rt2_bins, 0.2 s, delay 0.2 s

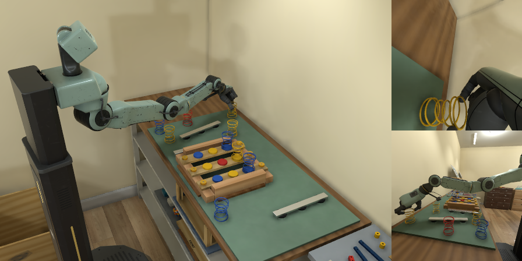R 955 194 83, 44 -36 -82, 63 78 0, 31, tips 21 21 133, 21 91 133, 8 53 78, -13 50 70. Camera -312 -1288 1112, 48 71 -52, 83 -56 -1

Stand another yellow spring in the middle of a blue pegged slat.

0 126 127 141 128 128 128 218 128 128 128 128 128 128 128 128 128 128 128 128
